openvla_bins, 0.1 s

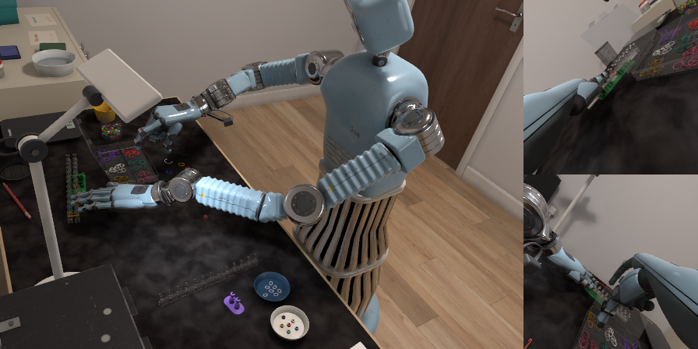R -296 -75 1232, -40 83 38, -71 -2 -70, 42, tips 16 43 128, 16 135 128, 7 69 81, -9 63 72, -21 61 63. L -379 113 1201, -24 77 59, 96 28 3, 52, tips 58 -141 61, 28 -201 93, 4 -218 92, -20 -206 88, -45 -175 76. Camera 855, 14 -79 -60

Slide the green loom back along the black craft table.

128 128 128 128 128 128 99 128 128 128 128 128 128 128 128 128 128 128 128 128 128 128 128 128 128 128 128 128 123 128 128 128 128 128 128 128 128 128 128 128 128 128 128 128
